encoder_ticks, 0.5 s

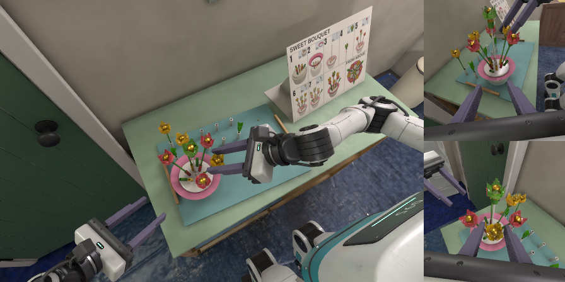R joints 64 3 -71 110 -144 79 46, 432 189 216, 47 59 -66, 76 -65 -3, 47. L joints 30 100 -56 95 -18 58 -101, 404 396 167, 37 -74 -56, -90 -44 0, 60. Torso joints 354. Camera 224 293 765, 43 -20 -88, -46 -89 -2
2777,2081,1245,3302,404,2945,2568,47,2395,3191,1412,3131,1839,2710,896,60,354

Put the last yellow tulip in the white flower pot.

2778,2133,1264,3407,427,2994,2584,47,2412,3066,1568,3064,1577,2741,1180,47,354
